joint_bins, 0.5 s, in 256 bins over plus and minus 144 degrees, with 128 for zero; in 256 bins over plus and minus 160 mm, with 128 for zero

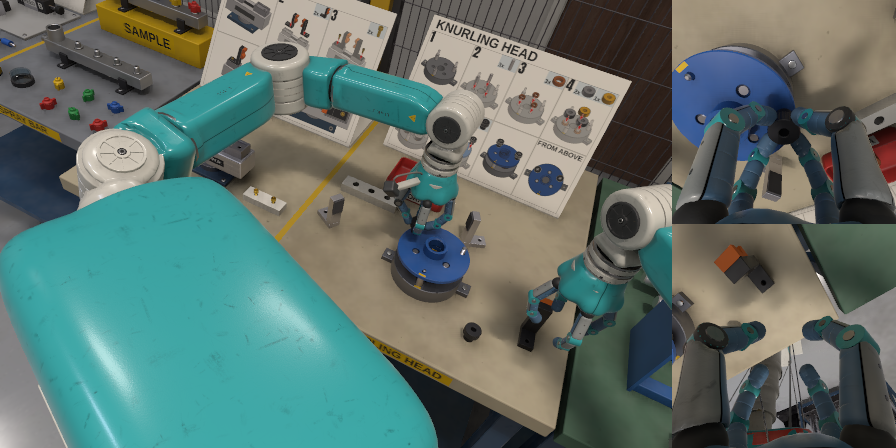R joints 94 56 -69 101 102 -96 -148, 459 -183 134, 0 -1 -100, -83 -56 1, 46, tips 0 -30 123, 30 0 123, 0 30 123, -30 0 123. L joints 89 38 -65 91 -88 97 -165, 476 92 91, 0 -1 -100, -55 83 -1, 21, tips 0 18 123, 18 0 123, 0 -17 123, -17 0 123. Torso joints 365. Base. Camera -79 -217 681, 52 47 -72, 76 -64 13

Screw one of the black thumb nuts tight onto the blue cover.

128 118 126 129 124 132 127 82 128 129 128 126 128 128 128 127 128 129 128 128 129 128 127 128 128 128 167 60 128 143 134 149 128 137 128 108 137 107 128 137 128 128 128 128
